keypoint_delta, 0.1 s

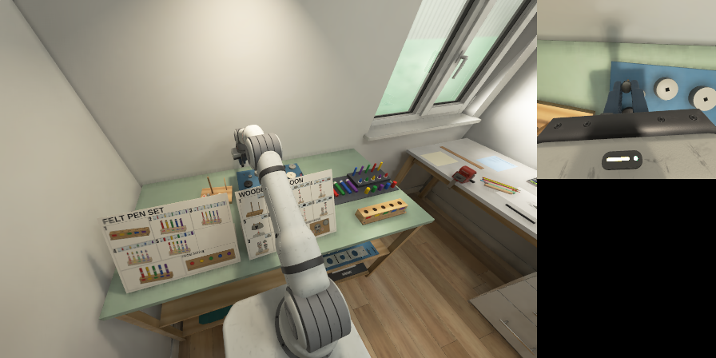R -153 639 838, -13 94 31, 92 0 39, 14. Base. Camera 755, 0 68 73, 100 0 0

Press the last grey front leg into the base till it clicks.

R489459480500501496486501497 B500500500
